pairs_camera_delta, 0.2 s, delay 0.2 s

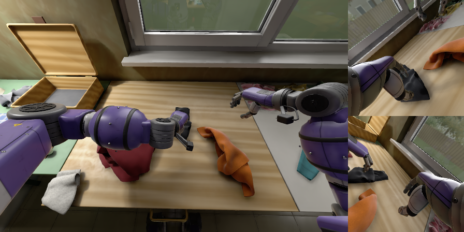R 263 -24 473, -8 47 88, -46 -80 39, 40, tips 15 19 124, 21 74 126, 4 74 125, -12 75 122. L 33 57 526, 6 48 88, -38 82 -42, 42, tips 15 -18 125, 21 -75 126, 4 -76 125, -12 -76 122. Base. Head 0 53. Camera 1294, 0 -61 -79

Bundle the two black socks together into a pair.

R: position x=+0 y=+0 z=+0 grip=+1 thumb thumb_x=+0 thumb_y=+0 thumb_z=+0 middle middle_x=+0 middle_y=+0 middle_z=+0 ring ring_x=+0 ring_y=+0 ring_z=-1 | L: position x=+1 y=+16 z=+9 rotation rx=+0.6 ry=+1.3 rz=+1.0 grip=-1 thumb thumb_x=+0 thumb_y=+0 thumb_z=+0 index index_x=+0 index_y=+0 index_z=+0 middle middle_x=+0 middle_y=-1 middle_z=+0 ring ring_x=+0 ring_y=+1 ring_z=+0 | base forward=+0 left=+0 turn_left=+0.0
